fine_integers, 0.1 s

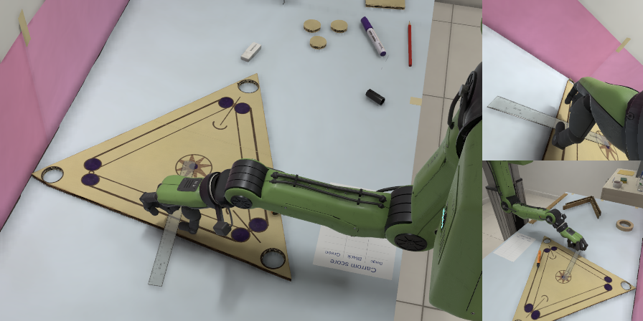R 580 -239 39, 26 -4 -96, 95 -14 26, 27, tips 16 18 107, 16 76 108, 6 44 74, -10 41 66. Camera 238 646 1235, 15 -66 -74, -97 -23 1
58031,-23851,3931,22200,19108,2587,2657,1582,1836,10683,1607,7589,10808,598,4396,7417,-995,4075,6610

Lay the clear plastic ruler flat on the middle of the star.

57950,-26432,3682,22757,18588,2361,2693,1566,1791,10675,1636,7566,10724,599,4418,7425,-994,4092,6620
